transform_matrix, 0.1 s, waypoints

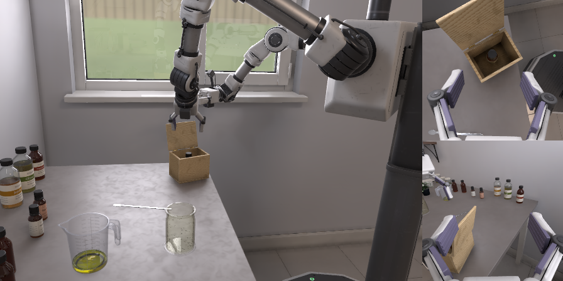R 685 81 1009, 18 98 -1, 98 -18 0, 96. L 539 275 962, 28 -45 -85, -85 -53 0, 80. Camera -195 1217 1311, 53 -79 -31, -82 -57 4
right matrix: -0.002 0.984 0.176 0.685 0.009 -0.176 0.984 0.081 1.000 0.003 -0.009 1.009; gripper: 0.096
left matrix: 0.444 -0.850 0.283 0.539 -0.721 -0.527 -0.450 0.275 0.531 -0.004 -0.847 0.962; gripper: 0.080

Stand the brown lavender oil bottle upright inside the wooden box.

done
